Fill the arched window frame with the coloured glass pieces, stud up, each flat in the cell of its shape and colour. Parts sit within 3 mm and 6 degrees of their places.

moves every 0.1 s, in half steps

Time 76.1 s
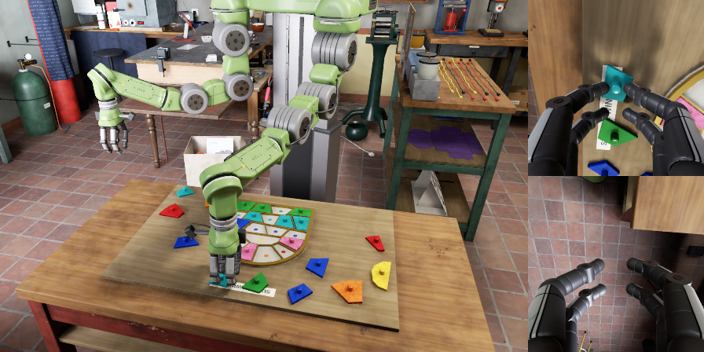C529 R361651576500600500485500401027t518479646i518521647m482521646r482479646e430615600 L470669430500600500514500599016t518516646i518484646m482484646r482517646e511599496

L503504501t500496500i500505500m500504500r500496500
Lt500496500i500505500m500504500r500496500
Lt500501500i500501500m500504500r500496500
Lt500497499i500504498m500503499r500497499
Lt500492497i500512495m500509496r500491496
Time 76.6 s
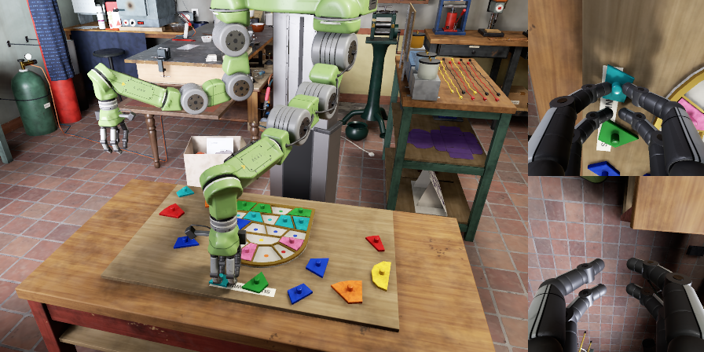C529 R361651576500600500485500401027t518479646i518521647m482521646r482479646e430615600 L471670430500600500514500599010t518514646i518488646m482490646r482511646e511599496

L504496503t500487494i500518491m500515492r500485492
L504484503t500486494i500519491m500514493r500485493
L502472504t500486494i500520491m500512494
L502464508500508500500
L503464516500522500500e502502510
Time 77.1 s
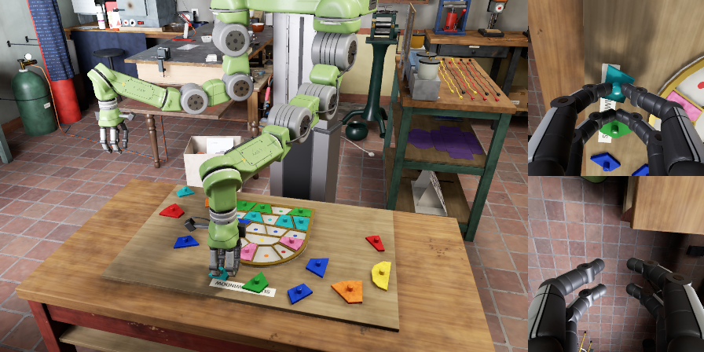C529 R361651575500600500485500401027t518479646i518521647m482521646r482479646e430615600 L470664431500600500519500598007t518512646i518489646m482494643r482506643e511598497

L505470529500542500500e505518520
L503480540500560500500
L502490547500570500500
L500496551502576499500
L500500553502576499500
